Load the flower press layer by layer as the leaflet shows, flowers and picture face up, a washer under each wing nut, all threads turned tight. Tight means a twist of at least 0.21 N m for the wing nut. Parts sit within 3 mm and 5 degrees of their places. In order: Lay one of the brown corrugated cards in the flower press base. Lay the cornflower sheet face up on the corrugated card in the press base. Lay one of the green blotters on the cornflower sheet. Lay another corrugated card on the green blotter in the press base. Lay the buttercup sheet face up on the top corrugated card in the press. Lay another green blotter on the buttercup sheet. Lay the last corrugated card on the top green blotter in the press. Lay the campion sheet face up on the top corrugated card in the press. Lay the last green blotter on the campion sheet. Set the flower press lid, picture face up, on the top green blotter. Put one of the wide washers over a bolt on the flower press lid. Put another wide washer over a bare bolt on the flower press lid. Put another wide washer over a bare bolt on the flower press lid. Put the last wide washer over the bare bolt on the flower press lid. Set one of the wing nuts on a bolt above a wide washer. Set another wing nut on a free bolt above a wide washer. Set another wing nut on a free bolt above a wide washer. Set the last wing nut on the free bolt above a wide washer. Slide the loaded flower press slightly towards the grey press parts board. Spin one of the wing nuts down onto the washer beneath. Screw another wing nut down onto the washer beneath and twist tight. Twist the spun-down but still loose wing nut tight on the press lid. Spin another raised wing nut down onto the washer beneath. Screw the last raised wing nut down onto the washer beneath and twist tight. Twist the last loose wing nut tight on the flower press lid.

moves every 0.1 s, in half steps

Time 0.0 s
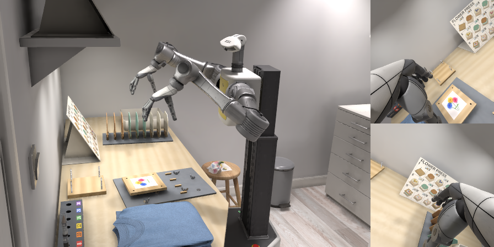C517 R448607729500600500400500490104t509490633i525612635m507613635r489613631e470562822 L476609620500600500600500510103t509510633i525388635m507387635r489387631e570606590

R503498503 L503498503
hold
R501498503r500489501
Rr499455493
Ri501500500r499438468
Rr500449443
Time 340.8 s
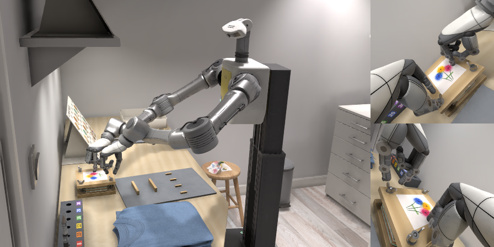C517 R403674626488593466447464423000t523548587i518554635m507547580r489543571e472627733 L425666604497600500600503508006t516466635i517433636m507453580r489457571e516603546

hold
L498516495498506499500
L496532492497512501500
L498534495
L499528497
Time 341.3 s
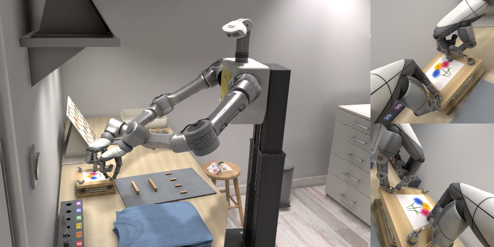C517 R403674626488593466447464423000t523548587i518554635m507547580r489543571e472627733 L424672603496600499600504503006t516466635i517433636m507453580r489457571e517605546

L498518499
hold
hold
L498502499501504498500t500497500i500502500
L498502499503510499500t501494500i501506500
L496502499502516501500t501494500
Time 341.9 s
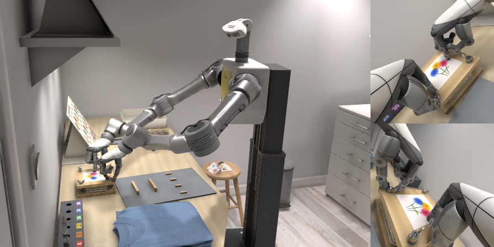C517 R403674626488593465447464423000t523548587i518554635m507547580r489543571e472627733 L424673603497600500600503499003t516464635i517436636m507453580r489457571e518606546

L498502499500520500500t500499500
L498504499500524500500t501492497i501507497m500500499
L498504499500528500500t501485495i502514495m500500497r500500497
L498502499500530500500t502481493i503517493m500500496
L496502499500530500500t502481493i503519492r500500497
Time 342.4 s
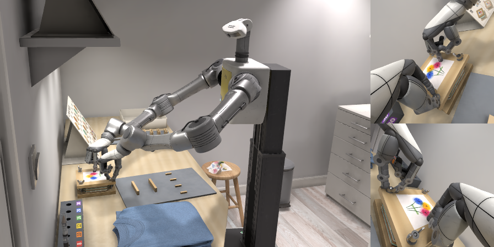C517 R403674626488593465447464423000t523548587i518554635m507547580r489543571e472627733 L425673604497600501598503479001t516462634i517437636m507453578r489457569e518601544

L496502499501532498500t502482493m500500497r500500497
L496502499501532498500t501482494i503519493m500500497r500500497e488462498
L496502499500530500500t501482494m500500497r500500497
L496502499500526500500t501482494m500500497r500499497
L496502499500516500500t501482494m500500497r500499497
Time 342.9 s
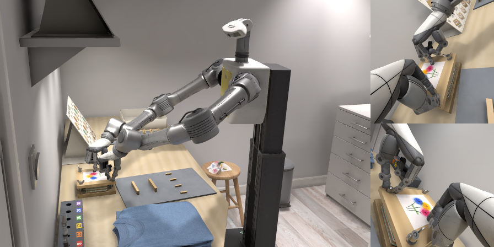C517 R403674626488593466447464423000t523548587i518554635m507547580r489543571e472627733 L424673604497600502587503451000t517461634i517437636m507453573r489456564e515593544

Lt501482494m500500497r500499497
Lt501482493m500500497r500499498
Lt501482493m500499497
L498502499500504500500t501482493r500498499
L498502499501514498500t501482494
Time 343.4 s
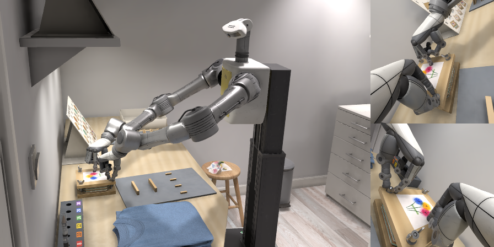C517 R403674626488593466447464423000t523548587i518554635m507547580r489543571e472627733 L424673604497600502585503448001t517461634i517437636m507452568r489454561e515592544

L496502499501524498500t501482494e476458508
L496502499500528500500t501483494
L496500499500526500500t501482494
L496502501500524500500t501483494
L496502501498520499500t501483494
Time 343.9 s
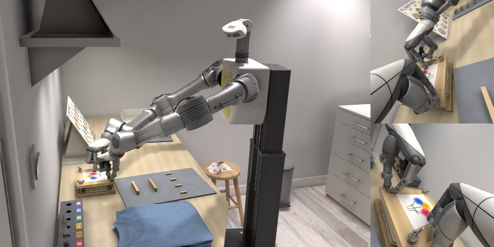C517 R403674626488593465447464423000t523548587i518555635m507547580r489543571e472627733 L424673604497600503572504431001t517461634i517437636m507452568r489453560e510583546

L498502499498514499500t501482494
Lt501482494
Lt501483494
Lt501483494
L496502501501502498500t501483494i504520492
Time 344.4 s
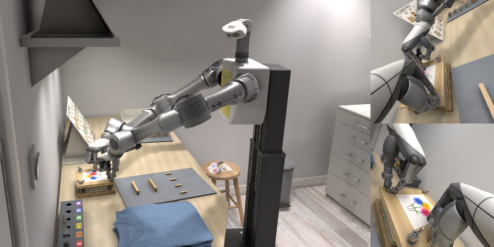C517 R403674626488593465447464423000t523548587i518555635m507547580r489543571e472627733 L424673603498600502568503427001t517461634i517437636m507452568r489453560e509581547

L496502501501508498500t501483494
L497502501500518500500t501483494e486498510
L497502501498522499500t501483494
L497502501498524499500t501483494
L497502501501528498500t501483494
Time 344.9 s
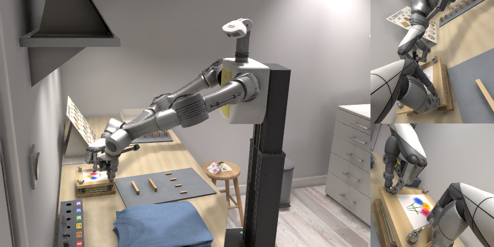C517 R403674626488593466447464423000t523548587i518555635m507547580r489543571e472627733 L424673603498600502557503418001t517461634i518437636m507452568r489453560e507582548

L497502501501530498500t501483494
L497502501500520500500t501483494
Lt502482493
Lt502482493
Lt502482494
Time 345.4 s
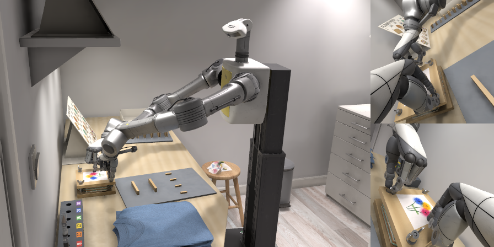C517 R403674626488593466447464423000t523548587i518555635m507547580r489543571e472627733 L424673603498600503547503412000t517460634i517436636m507452568r489453560e506585549

L497502503501508498500t502482494
L497502503499526497500t502482494
L497502503498542499500t502482494
L496502505500534500500t502483494
Lt501484494
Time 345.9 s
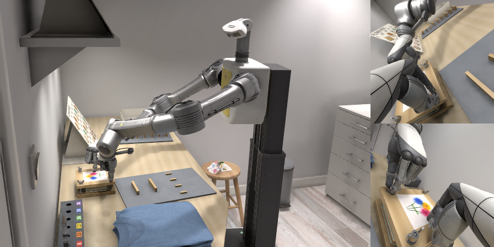C517 R402674626487593466447465423000t523548587i518554635m507547580r489543571e472627733 L425673602499600503532503405000t517458634i516431637m507452568r489453560e505589551

Lt501485494
Lt501485494
L495502509498510499500t501485494
L495500509498498499500t500495497i503516495m500500502r500501502
R499530502 L495498509498484499500t497512500i501498498m500501508r500503507
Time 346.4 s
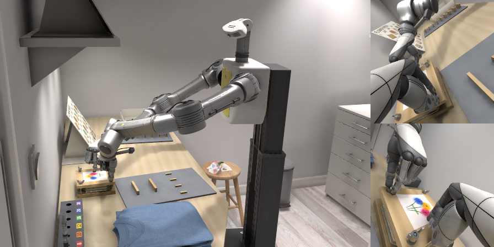C517 R403674626488593466447465423000t523548587i518555635m507547580r489543571e472627733 L425673603499600503539503408001t517460633i516432636m507452570r489454562e505588550

R499498502 L495492507500484500500t496524501i500484499m500501506r500501508e502478494
R499458504 L496482505500490500500t496525501i500481500m499501508r500501506
R500422506503500497500 L499470502500496500500t497521500i500486500m499500506r500501505
R507406517507498498500i501496499 L509456503500496500500t499507500i500496500
R514416537516496497500i501492498 L516442497498492499500t500500499
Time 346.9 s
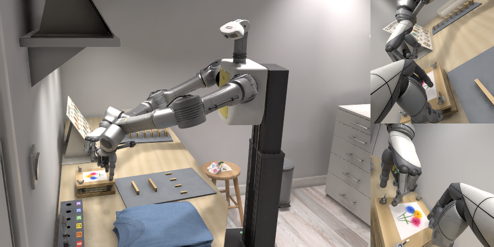C517 R402660628490595471447470421000t523548587i518556636m507547580r489543571e468621738 L424666603499600503548503412037t512487634i516414636m506453580r489457571e507581547

R514428556522494493500i501493498 L519434488498486499500t501497500i500501500
R511436565527492490500 L523440476498478499500
R508440568529492491500 L528454468498470499500
R509440569529492491500 L534460465499466497500e544450477
R511444563527492490500 L535458466499466497500
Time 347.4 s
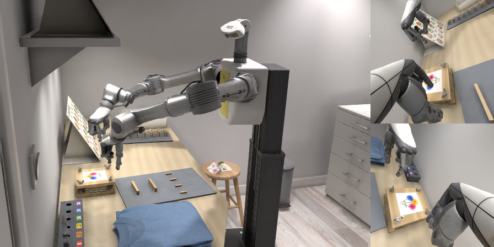C517 R405643646498600494451494413000t522548587i519550634m507547580r489543571e460601749 L431652595500600501568501427034t513484634i516414636m506453580r489457571e519567541

R507464541517494493500 L535456466498466499500
R503488516508498496500 L535458466498466499500
L534460463499466497500
L531464466501468498500
L519476481500480500500
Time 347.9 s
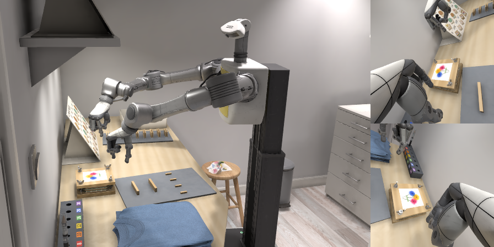C517 R405640650500600500452500412000t522548587i519550634m507547580r489543571e459594750 L439641585500600501587500451034t513484634i516414636m506453580r489457571e534560535

R503498503
hold
L501500503
hold
hold
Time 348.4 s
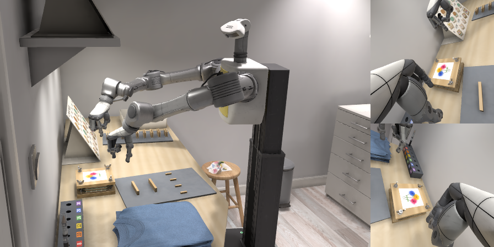C517 R405640650500600500452500412000t522548587i519550634m507547580r489543571e459594750 L440641584500600500588500452034t513484634i516414636m506453580r489457572e536559535

L505498504
L506496506
R502500501 L506494506
hold
L503498503
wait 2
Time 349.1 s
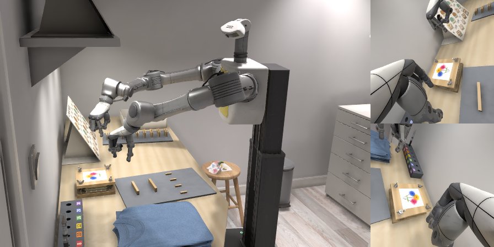C517 R405640650500600500452500412000t522548587i519550634m507547580r489543571e459595750 L440640585500600500588500452034t513484634i516414636m506453580r489457572e536559535

Lt500497500i500496500m500500501
Lt504477501i501479498m500501516r500501507
Lt509447492i505459490m498469549r498491536
Lt514427476i508448479m497412546r494446557
Lt514436467i510456474m499392511r492399531
